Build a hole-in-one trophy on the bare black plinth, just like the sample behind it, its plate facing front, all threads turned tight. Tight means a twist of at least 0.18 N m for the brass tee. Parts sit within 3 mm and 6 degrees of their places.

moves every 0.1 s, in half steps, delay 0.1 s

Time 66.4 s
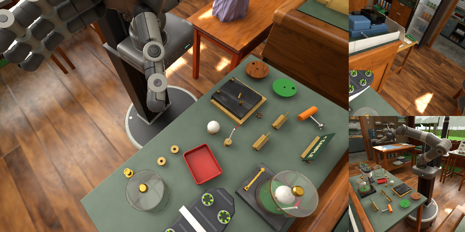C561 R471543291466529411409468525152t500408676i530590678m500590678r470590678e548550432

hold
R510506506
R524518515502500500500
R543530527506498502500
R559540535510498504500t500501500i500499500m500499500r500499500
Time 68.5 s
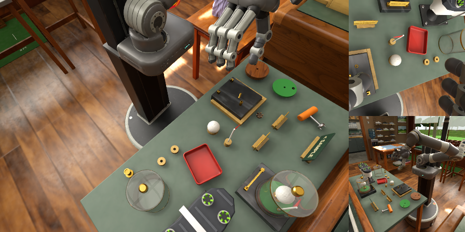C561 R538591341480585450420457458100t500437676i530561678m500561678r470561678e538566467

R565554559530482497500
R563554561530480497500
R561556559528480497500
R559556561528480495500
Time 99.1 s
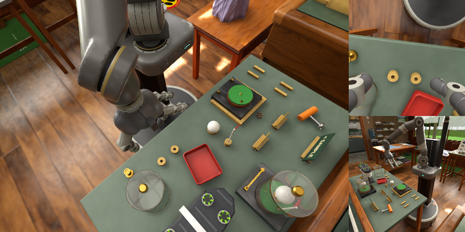C561 R472623304503600505566494575076t500441676i530625657m500541678r470625657e470506389

R439502445498476500500t500510500m500488500e475514451
R449506451498480500500t500512500m500495500e471516455
R463510459500486500500t500512500m500495500e463514463
R471512467500492500500t500512500m500497500e457514471
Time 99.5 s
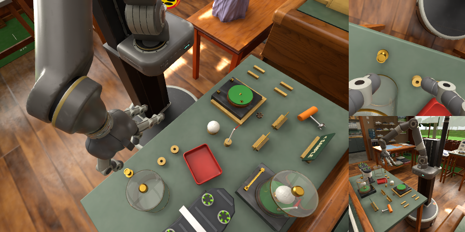C561 R458624291503600506552493585052t500455676i530625657m500530678r470625657e462510374

R475512471498494500500t500512500e455514477
R477514471498494500500t500512500m500498500e454516479
R481524476498494500500t500502500m500496499e461518475
R488538482t500509498i500497502m500482495r500497502e473518473
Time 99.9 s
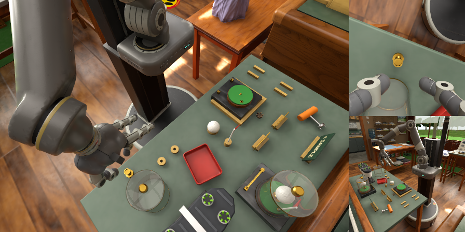C561 R453627285503600505548494588038t500466676i530625657m500527678r470625657e454513370

R494540490t500505500i500500499m500500501r500499500
R498536496t500511497i500499501m500488496r500499501
R500522500t500502501i500503498m500509503r500502498
Rm500507501
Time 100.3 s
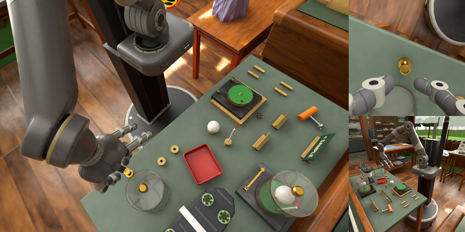C561 R452636283503600505547494588021t500473675i530624657m500518676r470624658e450516365

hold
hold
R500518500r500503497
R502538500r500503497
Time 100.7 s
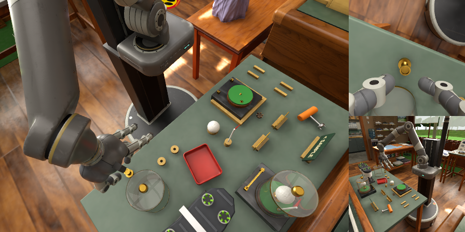C561 R452636283503600505547494588031t500471676i530624658m500526678r470619662e450516365

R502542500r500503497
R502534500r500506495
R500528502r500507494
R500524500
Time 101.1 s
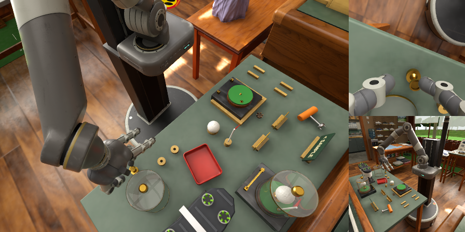C561 R452645283503600505547494588032t500471676i530624658m500527678r470619662e448519361

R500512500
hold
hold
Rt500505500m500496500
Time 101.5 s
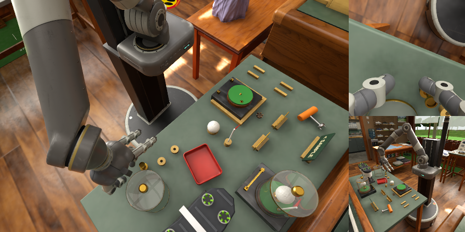C561 R452647283503600505547494588032t500471676i530624658m500527678r470624657e448520359

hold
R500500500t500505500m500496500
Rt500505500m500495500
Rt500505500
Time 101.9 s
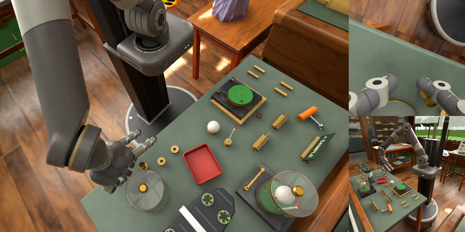C561 R452647283503600505547494588022t500477676i530624658m500522678r470625657e448520360

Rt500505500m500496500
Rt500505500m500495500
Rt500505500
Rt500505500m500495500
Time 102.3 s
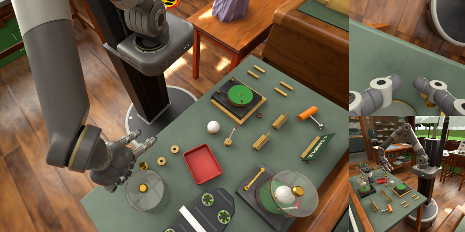C561 R452647283503600505547494588012t500482676i530624658m500517678r470625657e448520360

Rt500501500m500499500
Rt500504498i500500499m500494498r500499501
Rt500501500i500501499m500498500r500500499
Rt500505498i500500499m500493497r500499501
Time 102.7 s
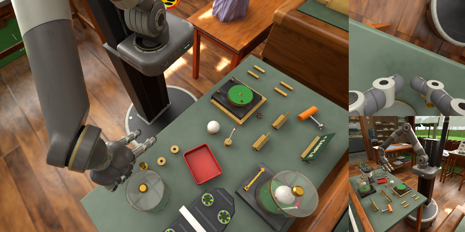C561 R452647283503600505547494588004t500485675i530621660m500513677r470624658e448520360

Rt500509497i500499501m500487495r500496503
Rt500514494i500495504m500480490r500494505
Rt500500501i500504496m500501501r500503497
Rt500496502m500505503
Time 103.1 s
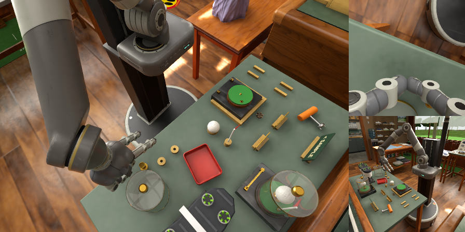C561 R452647283503600505547494588000t500489674i530618663m500508675r470619662e448520360

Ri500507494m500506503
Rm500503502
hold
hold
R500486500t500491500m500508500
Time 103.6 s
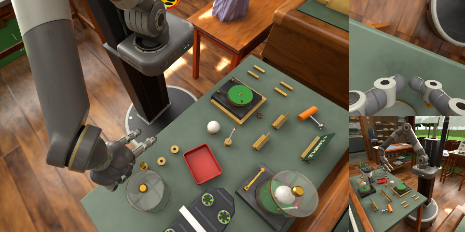C561 R452647283503600505547494588004t500486676i530625657m500513678r470625657e448520360

R504470502t500486500m500514500
R514456506502508500500
R526452509502518500500
R538450511500522500500
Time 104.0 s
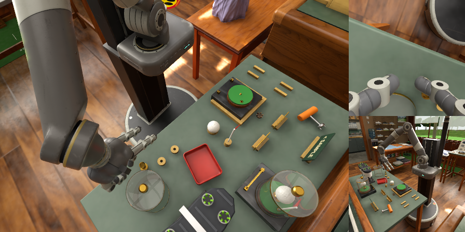C561 R453641284503600505549494587025t500475676i530625657m500523678r470625657e449518362

R542452515500522500500
R538464513502516500500
R528482511502510500500
R516502504500506500500
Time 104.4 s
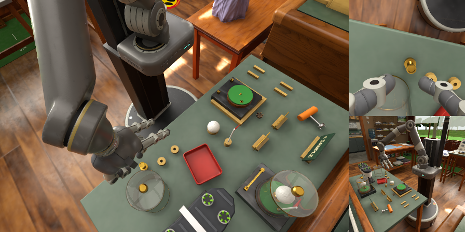C561 R462631287504600505562494578031t500472676i530625657m500527678r470625657e455513369

R508516502
R502526500
R500528500
R500516500
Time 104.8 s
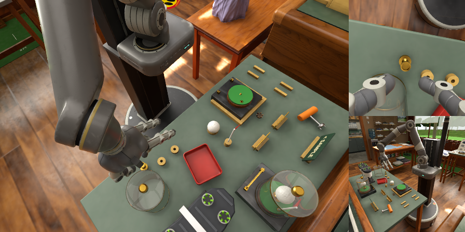C561 R464635287504600505564494576032t500472676i530625657m500527678r470625657e455514367

hold
hold
R498518504
R498536506500502500500
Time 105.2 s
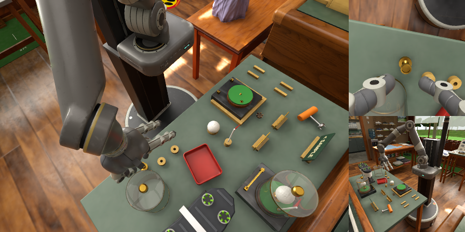C561 R464636287504600505564494576032t500472676i530625657m500527678r470625657e455514367

R498540504
R498534500
R500528500
R502522502
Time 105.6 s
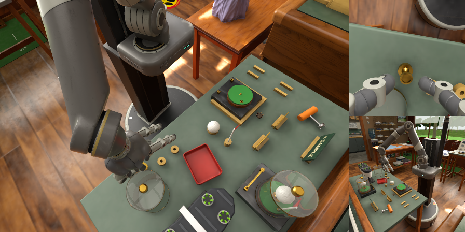C561 R464644288504600505565494576032t500472676i530625657m500527678r470625657e454516364

R502512502
hold
R500500500
Rt500505500m500495500
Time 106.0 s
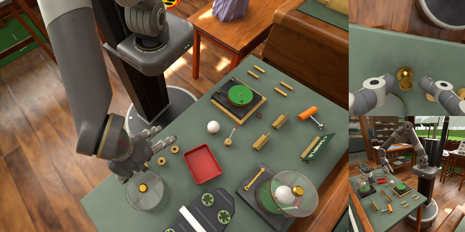C561 R464647288504600505565494576032t500472676i530625657m500527678r470625657e454517362

Rm500494500
Rt500505500
Rt500505500m500494500
Rt500505500m500494500
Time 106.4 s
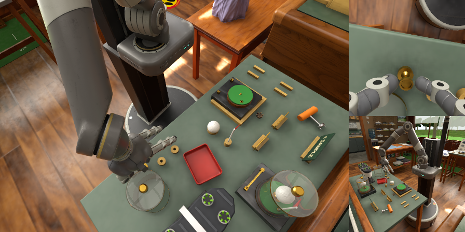C561 R464647288504600505565494576021t500477676i530625657m500521678r470625657e454517362

Rt500505500m500494500
Rt500501500m500498500
Rt500506498i500498501m500491496r500498502
R500500500t500511495i500495504m500482492r500493506
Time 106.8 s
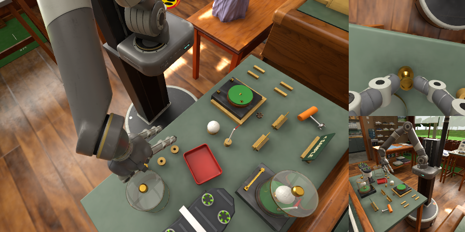C561 R464647288504600505565494576016t500479676i530625657m500518679r470625657e454517362

Rt500516493i500493506m500476489
Ri500492506r500492506
Rt500515494i500492506r500492506
Ri500492506r500492506
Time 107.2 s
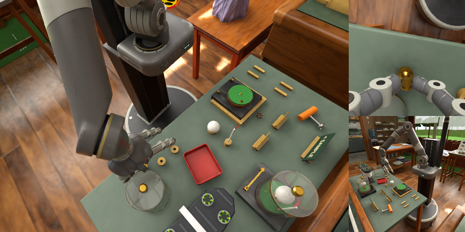C561 R464647288504600505565494576013t500480675i530617664m500517678r470617663e454517362

Ri500492505r500492505
Ri500492505r500492505
Ri500492505r500492505
Ri500492505r500492505e480504500
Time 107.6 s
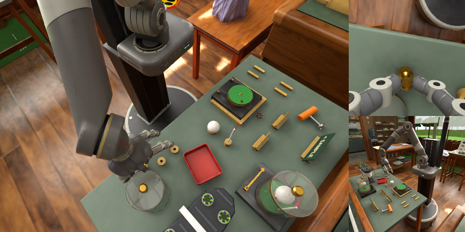C561 R464647288504600505565494576013t500480675i530607670m500517678r470607670e454517362

Ri500492505r500492505e466506501
Ri500493504r500494503e464508501
Re464510501
Re464510501
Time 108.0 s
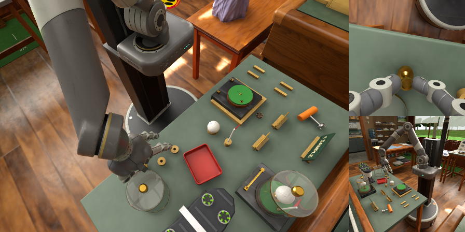C561 R464647288504600505565494576013t500480675i530599675m500517678r470599675e448518362

Rr500497501e464512499
Re462512499
Re462514499
Re460516501
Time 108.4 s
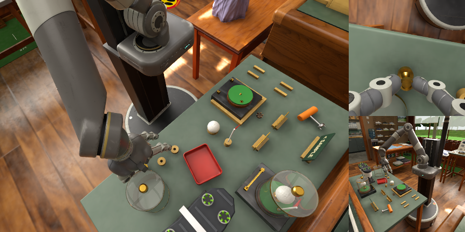C561 R464647288504600505565494576013t500480675i530598676m500517678r470596676e440521362

Re458520501
Re458522499
Re458522499
Re458524497
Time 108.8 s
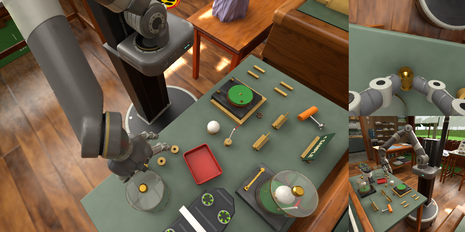C561 R464647288504600505565494576013t500480675i530598676m500517678r470595676e431525362

Re456528497
Re456532497
Re456534497
Re456536497
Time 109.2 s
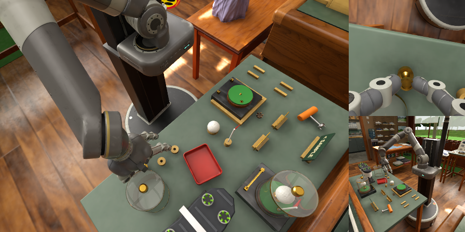C561 R464647288504600505565494576013t500480675i530598676m500517678r470595676e421531362

Re456538495
Re458540495
Re460542495
Re460546493
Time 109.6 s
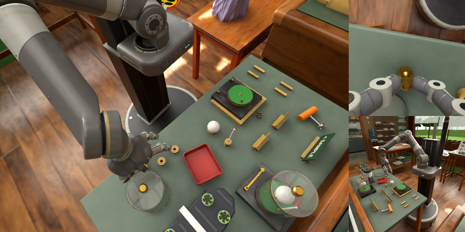C561 R464647288504600504565494576013t500480675i530598676m500517678r470595676e409542361

Re462548493
Re464550493
Re466552491
R500492500e474540495
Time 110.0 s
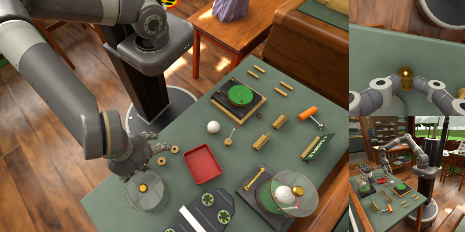C561 R464647288504600504565494576013t500480675i530598676m500517678r470595676e401553359

R500476502e492510504
R506460508e504484512
R515450522e506472518
R523454533
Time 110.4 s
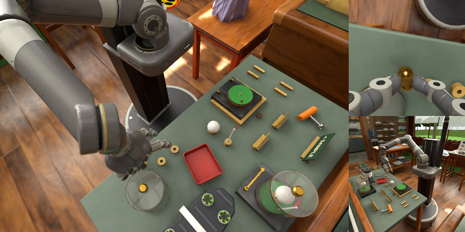C561 R465641289504600504565494576013t500480675i530598676m500517678r470595676e400553360

R529466537e492502510
R535474539e474546493
R533476537e474554487
R543474545502496500500e490528488
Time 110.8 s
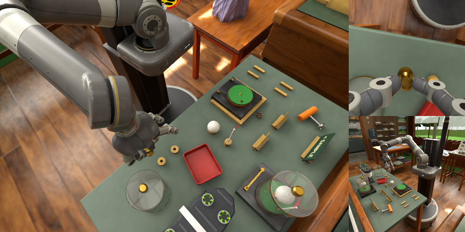C561 R471633298504600504565495576013t500480675i530598676m500517678r470595676e397555362

R563472559502488500500e506500488
R576472568500476500500e518488482
R580474568500462500500e529482475
R583478564502452500500e535482465
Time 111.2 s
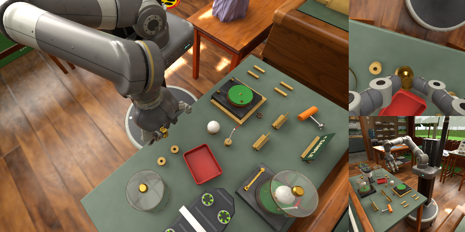C561 R485627311503600504554495584013t500480675i530598676m500517678r470595676e398557360

R585482562502450500500e543486457
R587484560502450500500e549486453
R589486560502450498500e557490447
R591488558502450498500e565490445
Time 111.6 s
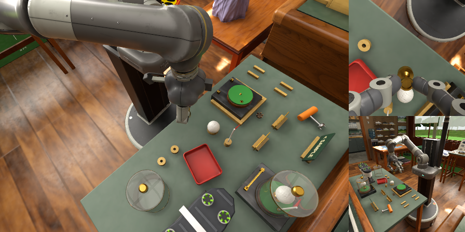C561 R504623325500600505518495598013t500480675i530598676m500517678r470595676e408553351

R593492556502450500500e577476452
R593496552502450500500e585474454
R595498550502450498500e589486452
R597502544502450496500e595494452
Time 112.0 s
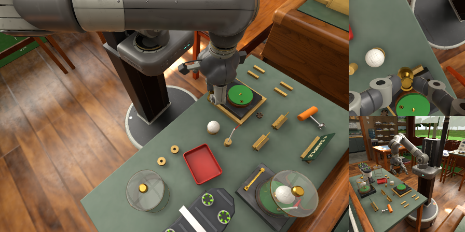C561 R525621338497600506479494598013t500480675i530598676m500517678r470595676e425548340

R597510542504452498500e601500454
R591520534502458498500e599506460
R577530524502466498500e585512466
R554534513502478498500
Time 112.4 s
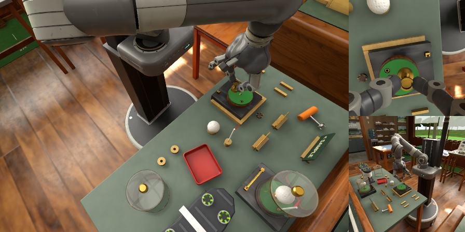C561 R545625347495600506447492584013t500480675i530598676m500517678r470595676e448547330

R528536503
R510526498
hold
R500500500500500498500
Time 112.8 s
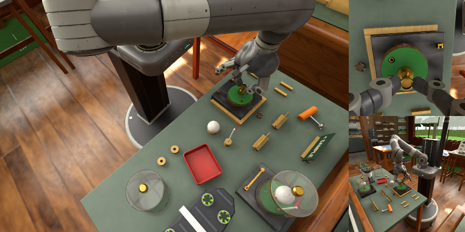C561 R551631348495600506441492581013t500480675i530598676m500517678r470595676e458549326

R500500500
hold
R500502500
R500506502498500502500
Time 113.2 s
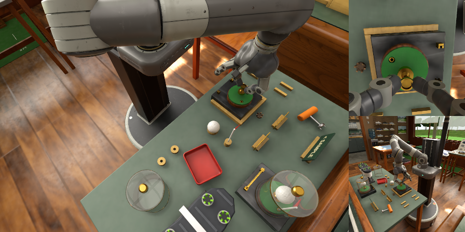C561 R551631348496600506441492581013t500480675i530598676m500517678r470595676e457550326

R502508502496500504500
R502510502
R500510500
R500508500
